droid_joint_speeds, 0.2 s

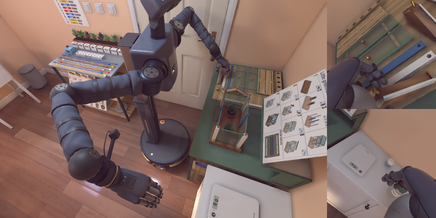R joints 75 144 -74 105 127 -65 -42, 161 -620 358, 0 0 -100, 100 0 0, 96, tips 15 -12 123, 21 106 124, 4 106 125, -13 107 122, -28 104 102. L joints 53 86 -91 116 32 -30 58, 423 388 62, -1 0 -100, -99 11 1, 36, tips 15 -21 124, 24 -72 125, 6 -72 125, -10 -40 66, -21 -40 59. Torso joints 775. Base. Camera 299 -697 913, -22 57 -79, 96 27 -8

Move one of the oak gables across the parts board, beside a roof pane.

[0.00, 0.00, 0.00, 0.00, 0.00, 0.00, 0.00, 0.00, 0.000, 0.000, 0.000, 0.000, 0.000, 0.000, 0.000, 0.000, 0.000, 0.000, 0.000, 0.000, 0.000, 0.000, 0.000, -0.07, -0.05, -0.02, -0.06, -0.15, 0.04, 0.13, 0.63, 0.000, 0.000, 0.000, 0.000, 0.000, 0.000, 0.000, 0.000, 0.000, 0.000, 0.000, 0.000, 0.000, 0.000, 0.000, 0.000, 0.000, 0.000, 0.00]
